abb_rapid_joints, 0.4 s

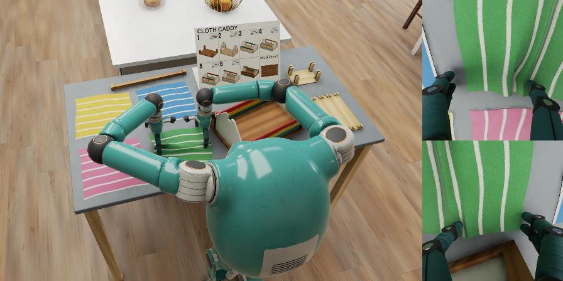R joints 88 17 -79 79 80 -82 83, 437 75 879, 6 0 -100, 100 -6 6, 102, tips 0 -61 145, 12 58 147, -12 58 147. L joints 66 66 -66 102 81 -81 46, 455 271 879, 4 0 -100, -100 7 -4, 126, tips 0 69 148, 12 -74 147, -12 -74 147. Torso joints 489. Base. Camera -543 409 2090, 60 -23 -77, -30 -95 5
T_ROB_R: MoveAbsJ [88.3,17.1,-78.7,78.6,80.3,-82.0,83.2], vmax, fine, tool0;
T_ROB_R: g_MoveTo 102.0;
T_ROB_R: Set_thumb [0.0,-61.1,145.0];
T_ROB_R: Set_index [11.5,58.2,146.8];
T_ROB_R: Set_middle [-11.5,57.7,146.9];
T_ROB_L: MoveAbsJ [66.5,65.6,-65.6,101.8,81.1,-80.9,45.9], vmax, fine, tool0;
T_ROB_L: g_MoveTo 125.9;
T_ROB_L: Set_thumb [0.0,68.9,147.7];
T_ROB_L: Set_index [11.5,-73.9,147.0];
T_ROB_L: Set_middle [-11.5,-74.3,146.6];
Set_torso [489.2];
Set_base [0.0,0.0,0.0];

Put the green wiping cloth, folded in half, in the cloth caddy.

T_ROB_R: MoveAbsJ [88.4,17.2,-79.2,79.0,78.9,-81.5,84.0], vmax, fine, tool0;
T_ROB_R: g_MoveTo 85.0;
T_ROB_R: Set_thumb [0.0,-47.0,146.8];
T_ROB_R: Set_index [11.5,58.5,146.6];
T_ROB_R: Set_middle [-11.5,58.0,146.8];
T_ROB_L: MoveAbsJ [65.2,67.3,-65.4,104.9,79.6,-79.4,47.5], vmax, fine, tool0;
T_ROB_L: g_MoveTo 125.0;
T_ROB_L: Set_thumb [0.0,68.5,148.5];
T_ROB_L: Set_index [11.5,-73.8,147.0];
T_ROB_L: Set_middle [-11.5,-74.2,146.7];
Set_torso [488.4];
Set_base [-0.1,0.1,0.0];
